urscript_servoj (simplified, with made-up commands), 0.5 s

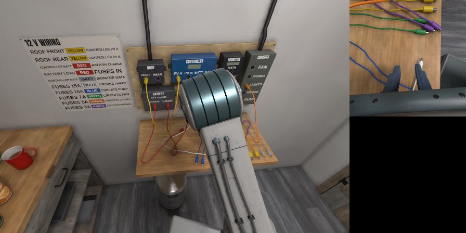R joints -47 35 -28 115 -23 32 105, 529 101 943, 24 -41 -88, -88 -48 -1, 29. Torso joints 561. Base. Head 15 43. Camera 4 171 1577, 71 18 -68, 25 -97 0
servoj([-0.8179, 0.6157, -0.4846, 2.0004, -0.4038, 0.5643, 1.8293])
rq_move(189)
set_torso([0.561])
set_base([0.000, 0.000, 0.0000])
set_head([0.2536, 0.7506])

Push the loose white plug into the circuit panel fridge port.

servoj([-0.7949, 0.6587, -0.4941, 1.9970, -0.2922, 0.6258, 1.9365])
set_base([0.000, 0.000, 0.0002])
